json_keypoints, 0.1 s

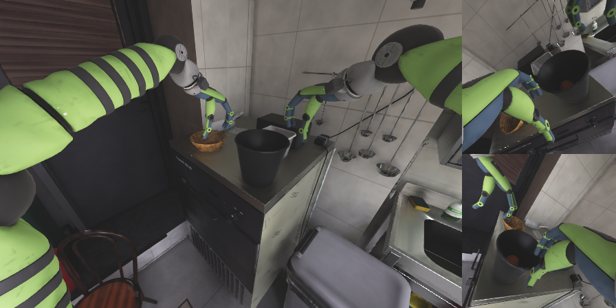R 514 -188 265, 29 11 -95, 89 34 31, 52, tips 15 5 146, 23 72 144, 6 72 144. L 586 61 234, 9 0 -100, -72 69 -7, 83, tips 15 9 144, 23 -89 144, 6 -89 144. Camera 61 -1 443, 86 1 -50, 2 -100 0
{"right": {"points": [479.7, -200.8, 379.3, 481.8, -200.3, 254.0, 546.1, -175.6, 276.1], "thumb": [15.4, 4.9, 145.7], "index": [23.1, 72.1, 143.9], "middle": [6.0, 72.4, 143.7]}, "left": {"points": [574.9, 60.8, 353.8, 549.0, 96.2, 230.8, 623.5, 25.8, 237.8], "thumb": [15.0, 8.7, 144.3], "index": [23.0, -88.8, 143.9], "middle": [5.9, -89.3, 143.7]}}

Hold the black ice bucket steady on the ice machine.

{"right": {"points": [482.8, -203.5, 364.3, 494.7, -197.1, 240.2, 551.8, -168.7, 266.3], "thumb": [15.4, 5.9, 145.7], "index": [23.1, 71.1, 143.9], "middle": [6.0, 71.4, 143.7]}, "left": {"points": [582.5, 17.2, 350.3, 566.4, 56.5, 226.5, 627.1, -28.5, 236.0], "thumb": [15.3, 9.1, 143.2], "index": [23.0, -90.7, 143.9], "middle": [5.9, -91.0, 143.7]}}
